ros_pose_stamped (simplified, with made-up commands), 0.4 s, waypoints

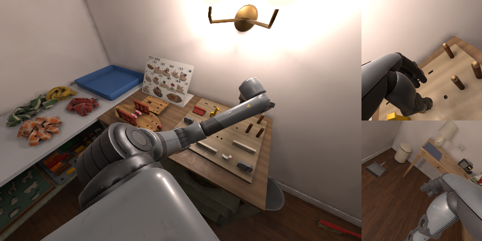R 421 -437 341, 0 0 -100, 36 -93 0, 96, tips 17 -13 122, 29 106 123, 6 107 125, -18 107 121. L 678 241 159, 0 1 -100, -95 -32 0, 31, tips 17 -23 123, 26 -71 125, 6 -71 124, -13 -40 66. Base. Head 52 46. Camera 100 63 613, 43 55 -72, 78 -62 0
right_pose: {position: {x: 0.4211, y: -0.4373, z: 0.3409}, orientation: {x: -0.983, y: -0.185, z: 0.000, w: 0.001}}
right_gripper: {position: 0.0960}
right_thumb: {thumb_x: 0.0169, thumb_y: -0.0126, thumb_z: 0.1220}
right_index: {index_x: 0.0291, index_y: 0.1060, index_z: 0.1235}
right_middle: {middle_x: 0.0056, middle_y: 0.1069, middle_z: 0.1246}
right_ring: {ring_x: -0.0180, ring_y: 0.1068, ring_z: 0.1211}
left_pose: {position: {x: 0.6782, y: 0.2409, z: 0.1590}, orientation: {x: -0.811, y: 0.585, z: 0.003, w: 0.001}}
left_gripper: {position: 0.0311}
left_thumb: {thumb_x: 0.0170, thumb_y: -0.0231, thumb_z: 0.1235}
left_index: {index_x: 0.0257, index_y: -0.0708, index_z: 0.1245}
left_middle: {middle_x: 0.0056, middle_y: -0.0706, middle_z: 0.1242}
left_ring: {ring_x: -0.0131, ring_y: -0.0403, ring_z: 0.0663}
base: {forward: 0.0000, left: 0.0000, turn_left: 0.000}
head: {pan: 0.899, tilt: 0.799}

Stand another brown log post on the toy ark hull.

right_pose: {position: {x: 0.4206, y: -0.4370, z: 0.3410}, orientation: {x: -0.983, y: -0.186, z: 0.000, w: -0.001}}
right_thumb: {thumb_x: 0.0168, thumb_y: -0.0126, thumb_z: 0.1220}
left_pose: {position: {x: 0.7127, y: 0.1879, z: 0.1290}, orientation: {x: -0.811, y: 0.585, z: 0.000, w: 0.002}}
left_gripper: {position: 0.0309}
left_thumb: {thumb_x: 0.0172, thumb_y: -0.0228, thumb_z: 0.1235}
left_index: {index_x: 0.0253, index_y: -0.0708, index_z: 0.1245}
left_ring: {ring_x: -0.0133, ring_y: -0.0400, ring_z: 0.0662}
base: {forward: 0.0000, left: 0.0001, turn_left: 0.001}
